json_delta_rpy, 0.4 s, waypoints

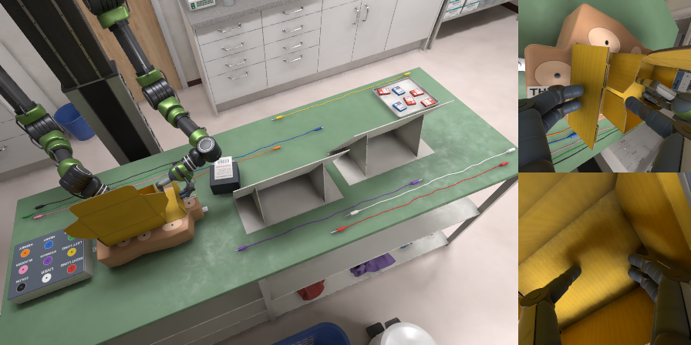R 560 -42 105, 10 -8 -99, -52 -85 2, 67, tips 0 -43 146, 12 41 147, -12 41 146. L 578 162 145, 12 -61 -78, 4 -78 62, 56, tips 0 36 134, 12 -35 135, -12 -39 137. Base. Camera 1289 301 1078, -57 17 -81, 41 91 -9

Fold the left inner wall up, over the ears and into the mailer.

{"right": {"position": {"x": -1.8, "y": 0.0, "z": -16.0}, "rotation": {"roll": 0.1, "pitch": 0.0, "yaw": 0.2}, "grip": 0.50, "thumb": {"thumb_x": 0.0, "thumb_y": -1.3, "thumb_z": 0.7}, "index": {"index_x": 0.0, "index_y": 0.4, "index_z": 0.0}, "middle": {"middle_x": 0.0, "middle_y": -9.7, "middle_z": 1.0}}, "left": {"position": {"x": 0.8, "y": 1.8, "z": -22.0}, "rotation": {"roll": -0.1, "pitch": 0.1, "yaw": 0.0}, "grip": 0.46, "thumb": {"thumb_x": 0.0, "thumb_y": 0.6, "thumb_z": 0.7}, "index": {"index_x": 0.0, "index_y": -0.9, "index_z": 0.6}, "middle": {"middle_x": 0.0, "middle_y": 1.0, "middle_z": 0.9}}, "base": {"forward": -0.1, "left": -0.2, "turn_left": -0.1}}
